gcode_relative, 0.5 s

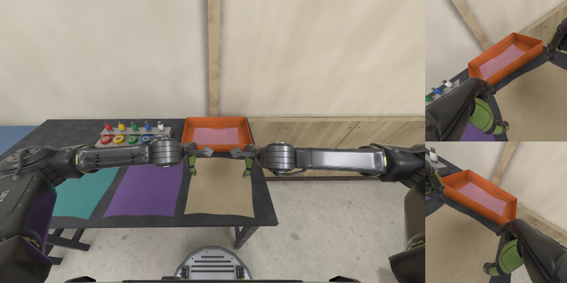R 424 -124 925, 1 16 -99, 100 -4 0, 46, tips 15 5 125, 15 88 126, 6 44 74, -10 40 66, -22 39 59. L 434 66 925, -1 -15 -99, -100 6 0, 46, tips 15 -5 125, 15 -88 125, 6 -44 74, -10 -40 66, -21 -39 60. Base. Head 0 46. Camera 104 -1 1394, 69 0 -72, 0 -100 0

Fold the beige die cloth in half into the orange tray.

T1 G91 G1 X-42.4 Y-0.2 Z-39.2 A0.2 B1.0 C-0.5 S45.7
T2 G91 G1 X-39.0 Y-0.4 Z-39.4 A0.0 B1.2 C-0.6 S45.8
